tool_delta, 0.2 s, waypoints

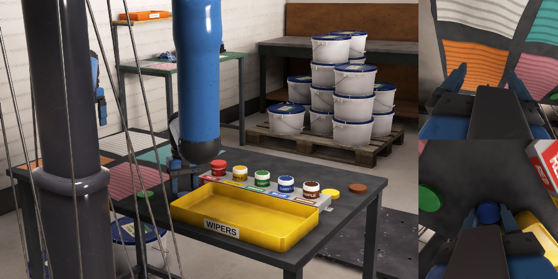R -92 623 1452, 0 100 0, 95 0 32, 52. L -440 488 1851, 0 100 0, 80 0 -60, 94. Base. Camera 1485, -1 30 96, 100 3 0

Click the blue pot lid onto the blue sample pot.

R500500492500500500490 L500500500 B500500500
